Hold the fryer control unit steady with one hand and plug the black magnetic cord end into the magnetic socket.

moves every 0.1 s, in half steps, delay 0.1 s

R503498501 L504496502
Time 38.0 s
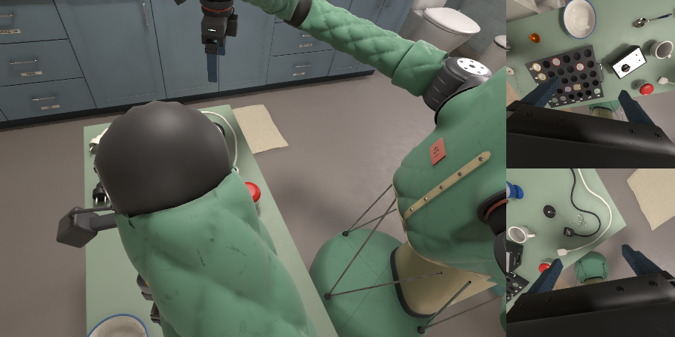C551 R487603412500600500509500600110e549601508 L488596282500600500509500600110e558595192

R501504497500494500500e498498497 L503504505500504504500e498500501
R499516491500484500500e500486500 L506518510503510512500e516496488
R498530485500474500500e503476501 L510532517506516518500e524504481
R499538478500466500500e504470500 L513542522507522524500e526518478
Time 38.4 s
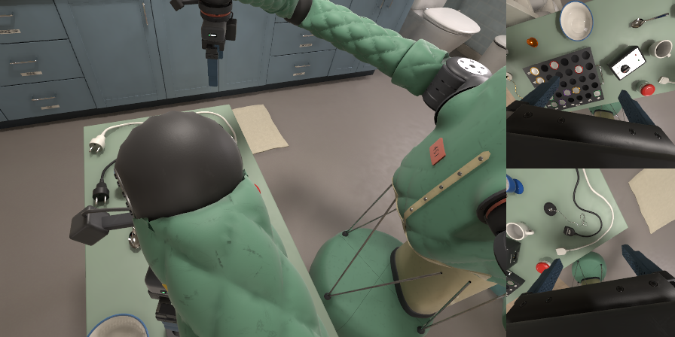C551 R486607410500600500498500600110e550598508 L489600284493600502516499599110e562595189

R498544476498464501500e503466498 L512550525508524525500e528528477
R495544475498462501500e502462496 L513550527509526527500
R493544476500462500500e494478490 L513548527509526527500
R494546473500460500464e482508481 L516550528509526527500
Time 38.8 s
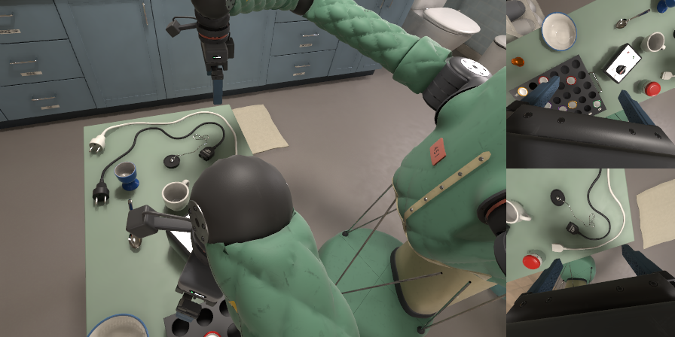C551 R485616405500600500474500597110e551591509 L491610288477597509532498595110e568599185

R496544472498462501500e479524480 L515548530511524526500
R494542473498462501460e479528480 L515548530511524526500
R495544471500462500479e473534474 L518548531512526525500
R495548468500462500500e471536470 L519550533514526524500
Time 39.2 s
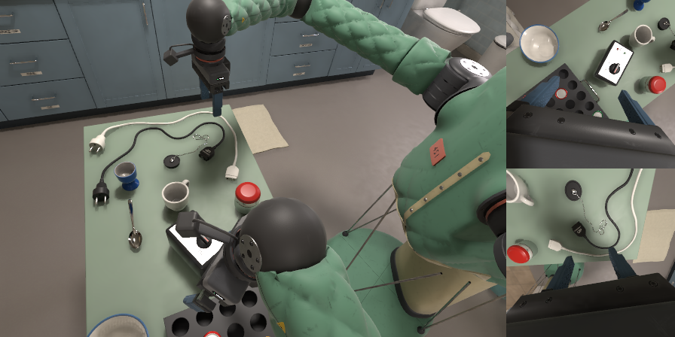C551 R484625399500600500448500585062e548593506 L494621294462590522549500587110e577605180

R494552469500462500500e476534475 L519556533516526523500
R495558475498462501500e481536479 L521560532518526522500
R494554478498466501500 L519556528517522520500
R497542483501474502500 L516544523514518515500
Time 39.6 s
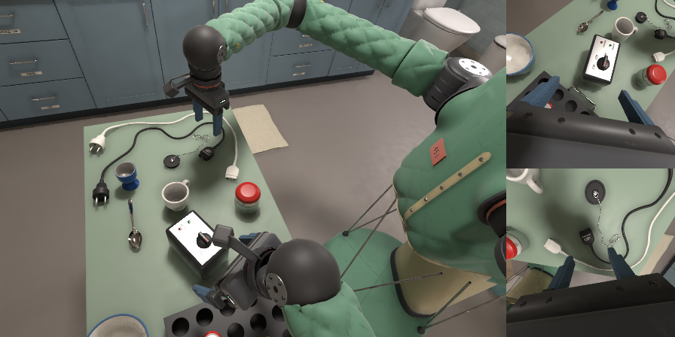C551 R482637393500600500427500568062e544599502 L497634301454579539564500577110e587610174

R499526491501484502500 L511530515508512509500
R501510497 L505512509505504504500
L502498503
L503496501500500500500
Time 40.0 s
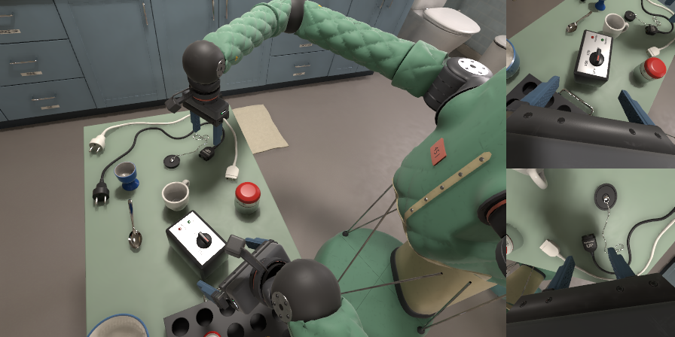C551 R481642391500600500420500560062e543603500 L499639303452574546569500572110e593612172

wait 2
L501496502
R504496502
R505494504 L502494503
L502494503
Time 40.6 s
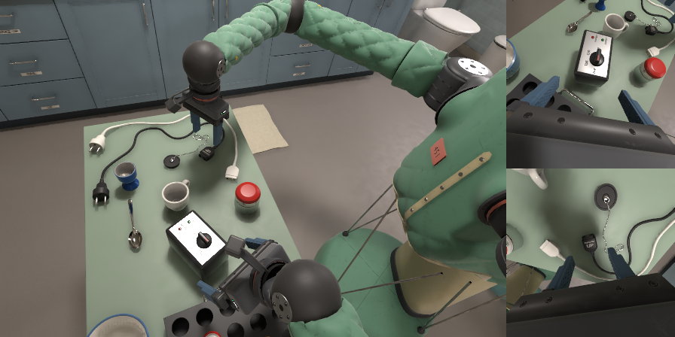C551 R482642391500600500420500560062e543603500 L499639303452574546569500572110e593612172

L502494503
hold
hold
R502522499499498498489 L494512510500500500495
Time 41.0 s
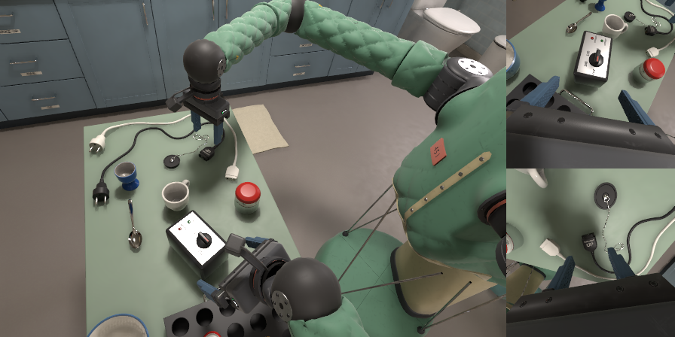C551 R482642391500600500420500560062e543603500 L499639303452574546569500572110e592612172

R501548497499498498486 L483528519500500500494
R501562497 L476538523
R502560499 L477538525
R502550499498500501500 L481532523
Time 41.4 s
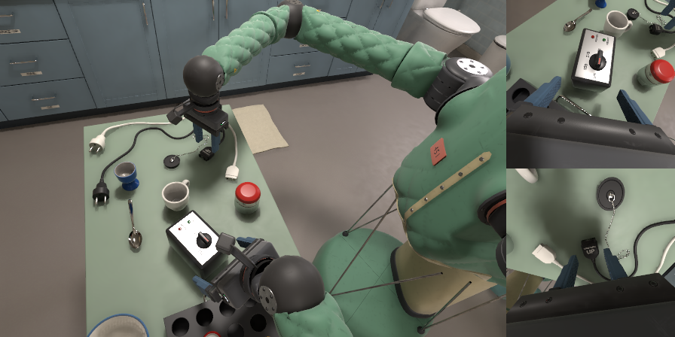C551 R482652390501600500420501560048e543607500 L495645307452575546569500572104e588614174

R503538501 L486524520
R503520501 L493512511
hold
hold
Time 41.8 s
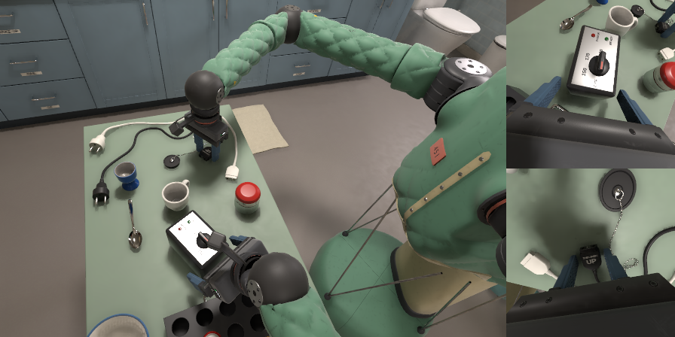C551 R482660390501600500420501560048e543612500 L492650310452574546569500572104e583617177

R503496501500500500460 L503496501500500500460
R503498501500500500460 L501498502500500500460
R501498502500500500460 L501498502500500500460
R502498503500500500490 L501496502500500500460
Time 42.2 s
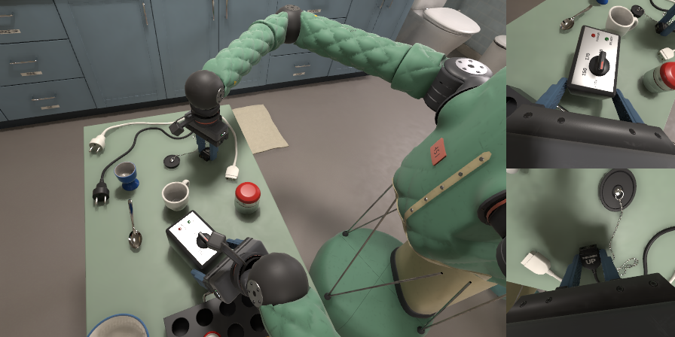C551 R482659390501600500420501560033e543612500 L492650310452574546569500572076e583617177

R502498503500500500490 L501496502500500500490
R503498501500500500490 L501496502500500500490
L501496502500500500490
hold
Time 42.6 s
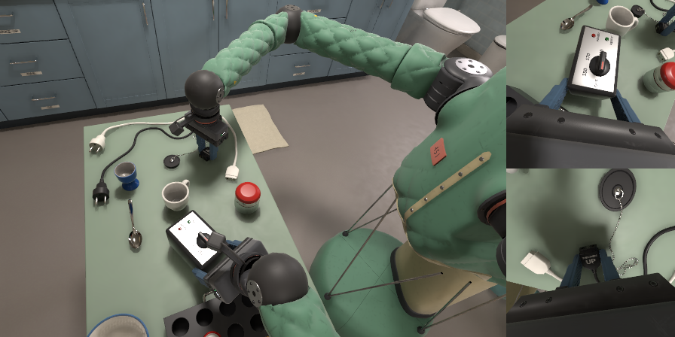C551 R482659390501600500420501560033e543612500 L492650310452574547569500572076e583617177

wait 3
R501470502500498500500
R501444495
R502434464498494501500e476470467
R505444430498490501500e460472442 Le491498505
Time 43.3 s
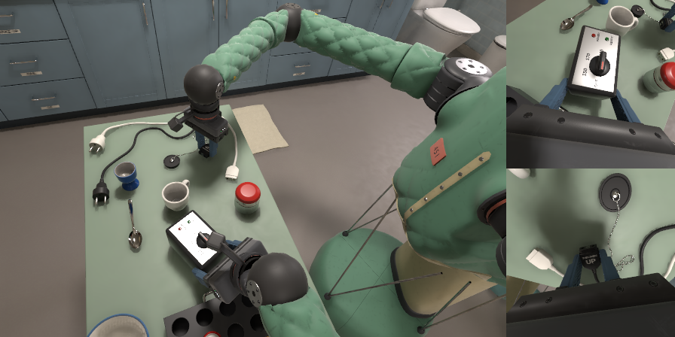C551 R482652389501600499419501559033e541608498 L492650310452574546569500572076e583617177

R505462405500488500500 L503496501
R507482397500486500500
R511490392498486501500
R518498395498486501500
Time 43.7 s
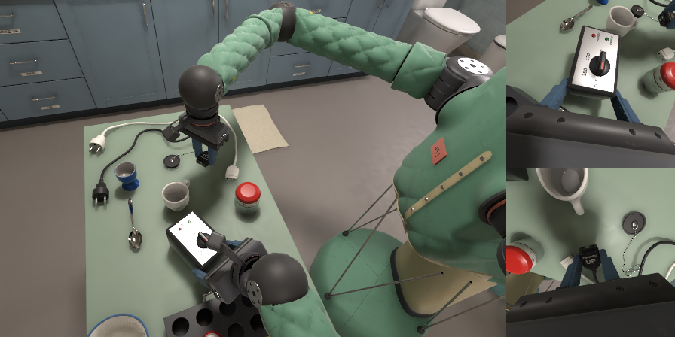C551 R483646368501600499414501551033e531604481 L492650310452574547569500572076e583616177

R526506397498486501500
R534512399500484500500
R538518402500486500500
R540522405
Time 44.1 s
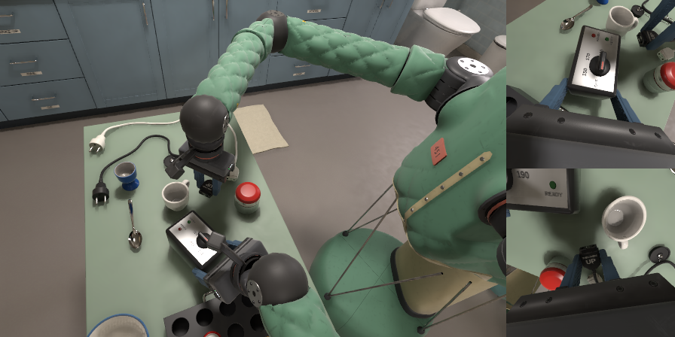C551 R488648346501600499409501541033e524606464 L492650310452574546569500572076e583616177

R532520431498506501500
R521514460498522501500
R513508479498530501500e492508475
R510506485500530500500e495502480
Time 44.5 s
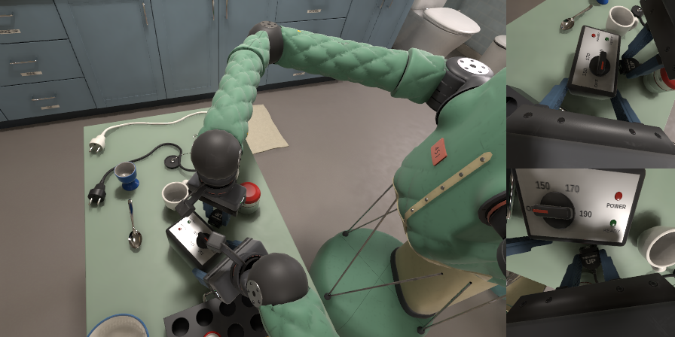C551 R493653333501600499413501549033e521608456 L492650310452574546569500572076e582616177

R508502491500526500500
R508500493498524501500
R509496495498522501500
R508498498499518498500
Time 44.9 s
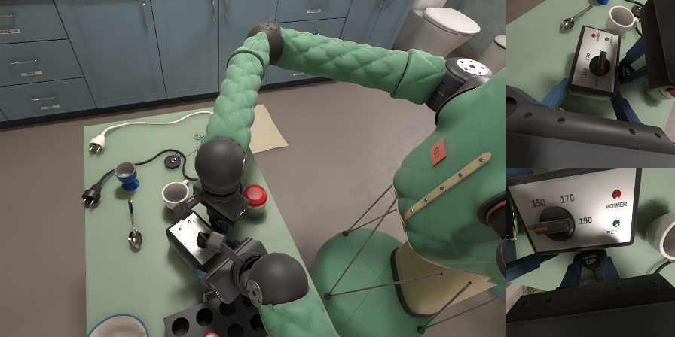C551 R495654331500600499422501563033e521607455 L492650310452574546569500572076e582617177

R504498500499510498500
R503496501500504500500
hold
hold
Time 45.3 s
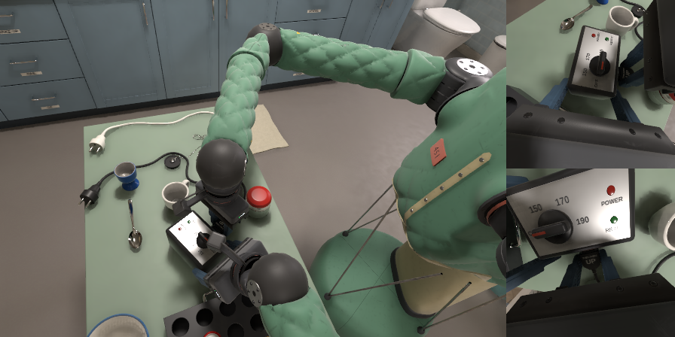C551 R495654330501600499428501569033e521607454 L492650310452574546569500572076e583617177

R500496500
R498494497497500499500
R496494493
R492496491
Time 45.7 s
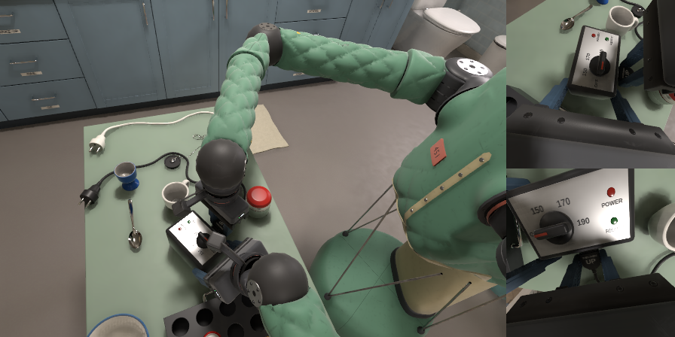C551 R495653330501600498428502569033e521607454 L492650310452574546569500572076e583617177

R490496487
R491496489
R493496492
R499494498
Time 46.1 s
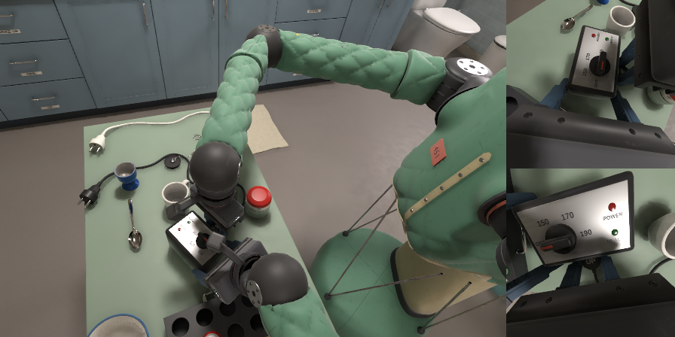C551 R493653327501600498428502569033e520607451 L492650310452574546569500572076e582617177

R504494502
R507494505
R507494505
hold
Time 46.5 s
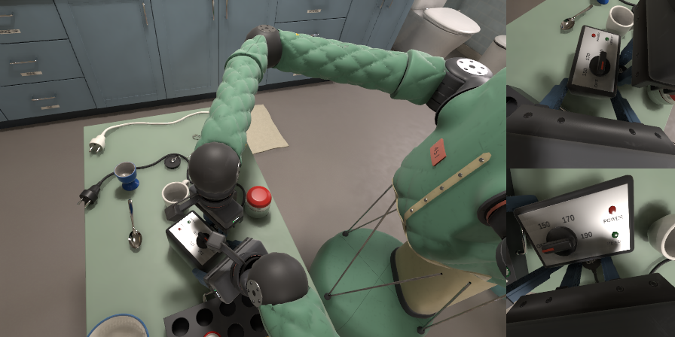C551 R493653327501600498428502569033e520607451 L492650310452575546569500572076e582617177

R504496502
hold
R504496502500500500514
R503496501500500500509
hold
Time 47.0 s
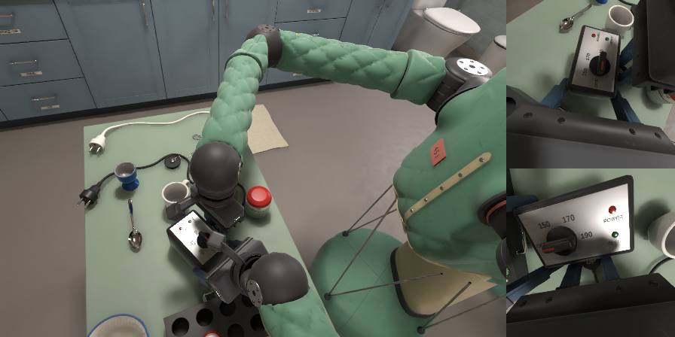C551 R493653327501600498428502570047e520607452 L492650310453575547570500572076e582617177

R501496502
hold
hold
R503494501
R505476504
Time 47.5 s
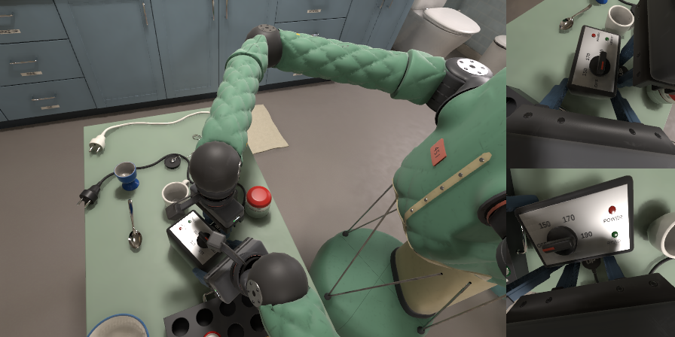C551 R493653327501600498428502570042e520607452 L492650310452575547570500572076e582617177

R507456508498500501507 L501496502501498502514
R511432512
R516418516500500500518 L503494501500500500523
R520412518 L511482491
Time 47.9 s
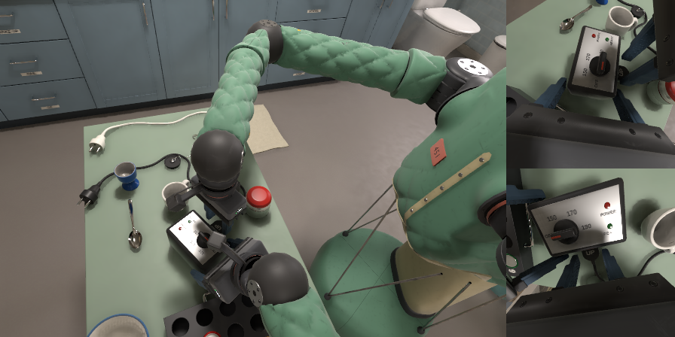C551 R494645329501600497428503570045e520603453 L492650310452574547569500572090e583617177

R521418520 L522464482
R519432517 L532444475
R513450514 L534430471
R507472508 L534420471
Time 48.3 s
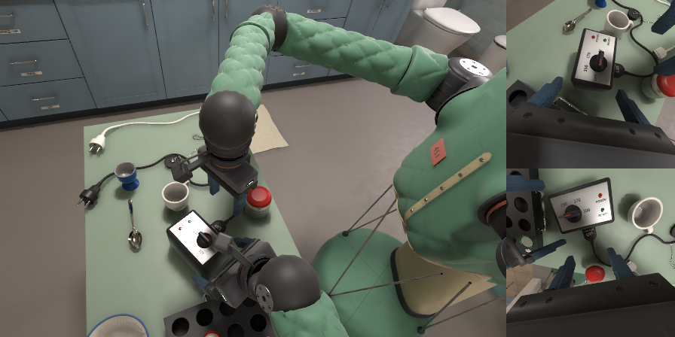C551 R498628332501600497428502570060e522594456 L496642305452574547569500572099e590613173

R503490505 L531422473
L526438480
L517454485
L510474494
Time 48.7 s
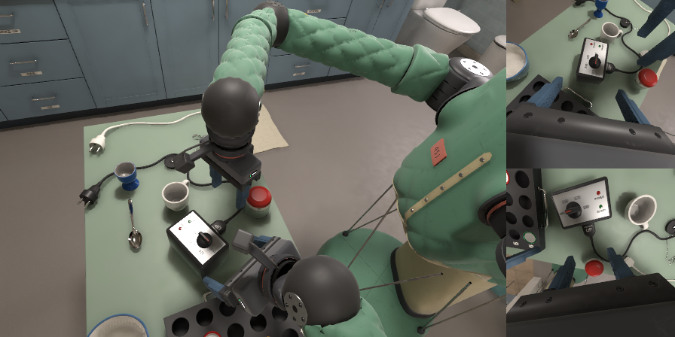C551 R498626333501600497428502570060e522593456 L502629301452574547570500572099e595610171

L504488500
hold
hold
R503496501
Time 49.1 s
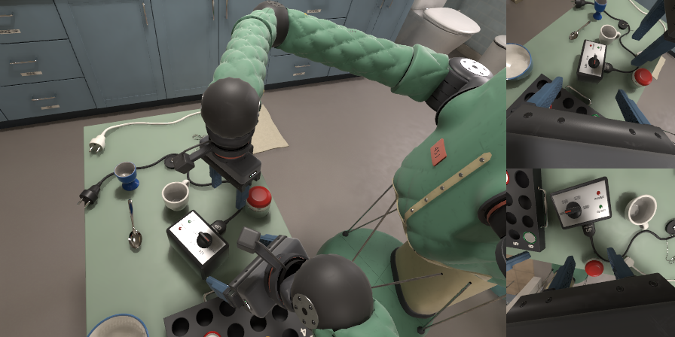C551 R498626333501600498428502570060e522593456 L503626299452574547570500572099e596609171

hold
R503496501 L503498501
R503496501
L504498502
L504496502
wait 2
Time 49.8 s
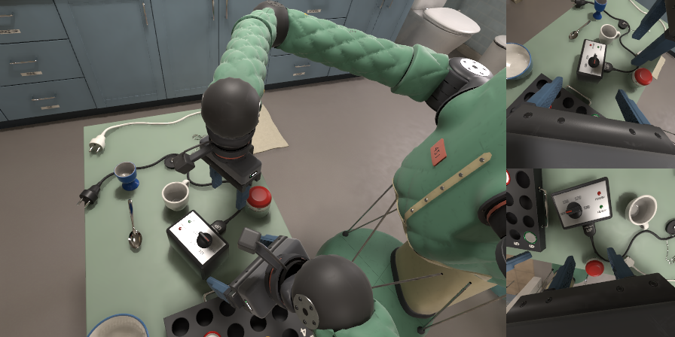C551 R498626333501600498428502570060e522593456 L503626299452574547570500572099e597609171

hold
hold
hold
hold
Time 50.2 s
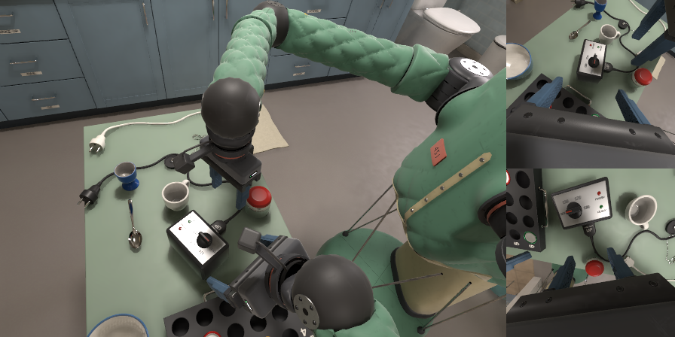C551 R498626333501600498428502570060e522593456 L503626299452574547570500572099e597609171

hold
hold
